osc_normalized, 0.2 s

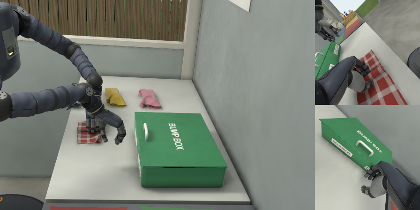R 564 -231 118, 0 0 -100, 98 17 0, 26, tips 15 27 125, 21 67 126, 4 67 125, -12 67 122, -28 69 109. L 442 31 16, 0 1 -100, -14 99 1, 20, tips 15 -29 124, 21 -64 125, 4 -63 125, -13 -56 122, -28 -61 109. Base. Camera 684 -1540 832, 3 92 -39, 100 0 8

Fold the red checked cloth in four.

[0.000, 0.000, 0.000, 0.000, 0.000, 0.000, 0.46, 0.000, 0.000, 0.000, 0.000, 0.000, 0.000, 0.000, 0.000, 0.000, 0.000, 0.000, 0.000, 0.000, 0.000, 0.000, 0.002, -0.009, 0.000, 0.000, 0.000, 0.000, 0.74, 0.000, 0.000, 0.000, 0.000, 0.014, 0.000, 0.000, 0.015, 0.000, 0.000, 0.023, -0.006, -0.001, 0.019, 0.000, 0.000, 0.000, 0.000]
